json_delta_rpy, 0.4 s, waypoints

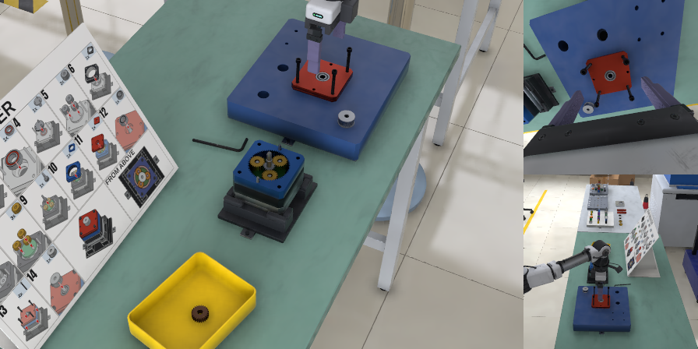R 774 -20 124, 0 1 -100, 16 -99 -1, 104. Camera 203 979 1024, 39 -55 -73, -81 -59 1

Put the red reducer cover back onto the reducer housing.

{"arm": {"position": {"x": -0.6, "y": -0.4, "z": -64.8}, "rotation": {"roll": 0.0, "pitch": 0.1, "yaw": 0.0}}}
